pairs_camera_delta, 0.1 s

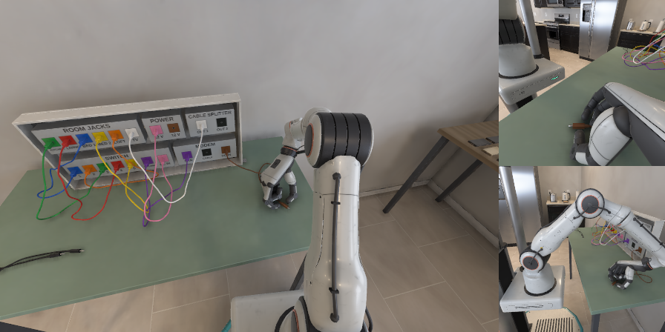R 130 153 790, 23 93 28, -88 32 -34, 13, tips 24 42 154, 25 91 156, 9 61 106, -14 57 94, -31 55 84. Base. Camera 660, 0 -72 -70

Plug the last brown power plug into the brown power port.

position x=+0 y=+2 z=+2 rotation rx=+0.2 ry=-0.1 rz=+0.1 grip=-1 thumb thumb_x=+0 thumb_y=+0 thumb_z=+0 index index_x=+0 index_y=+0 index_z=+0 middle middle_x=+0 middle_y=+0 middle_z=+0 ring ring_x=+0 ring_y=+0 ring_z=+0 little little_x=+1 little_y=+0 little_z=+0 | base forward=+0 left=+0 turn_left=+0.0
